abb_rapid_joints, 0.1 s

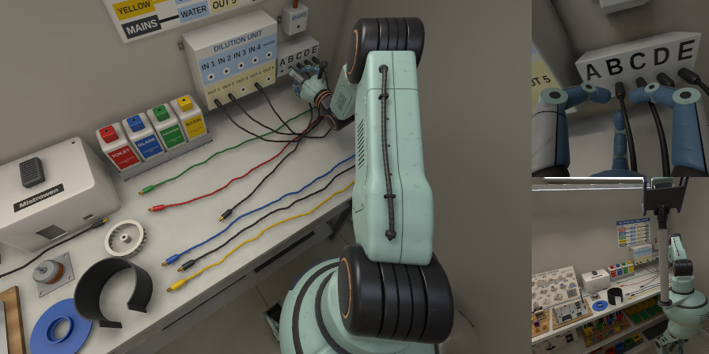R joints 37 59 95 -36 -71 147, 643 -334 123, 100 -6 -5, -7 -74 -66, 28, tips 0 -22 133, 19 11 132, -19 11 132. Torso joints 307. Base. Head -32 58. Camera 28 174 695, 45 -28 -85, -53 -85 0
MoveAbsJ [37.3,58.8,94.6,-36.4,-70.8,147.4], vmax, fine, tool0;
g_MoveTo 27.5;
Set_thumb [0.0,-22.0,132.6];
Set_index [18.7,10.7,132.0];
Set_middle [-18.8,10.8,132.2];
Set_torso [307.2];
Set_base [0.0,0.0,0.0];
Set_head [-31.9,57.9];

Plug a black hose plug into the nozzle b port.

MoveAbsJ [37.5,57.8,96.6,-36.4,-71.7,146.8], vmax, fine, tool0;
g_MoveTo 29.0;
Set_thumb [0.0,-21.6,132.6];
Set_index [18.5,11.4,132.9];
Set_middle [-20.8,11.8,133.2];
